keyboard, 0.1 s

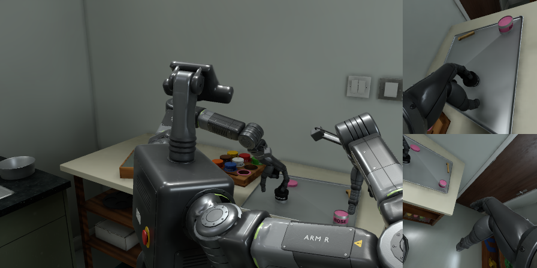R 380 415 782, 0 100 0, 75 0 66, 96, tips 15 -12 123, 21 106 124, 4 106 125, -13 107 122, -28 104 102. L 252 583 1210, -9 100 -2, -96 -9 -28, 56, tips 15 -10 124, 23 -81 125, 6 -81 124, -10 -40 66, -21 -39 60. Base. Camera 646, 0 29 96, 100 1 0

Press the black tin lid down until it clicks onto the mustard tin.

L> r3 z3 middle -1 -1 1
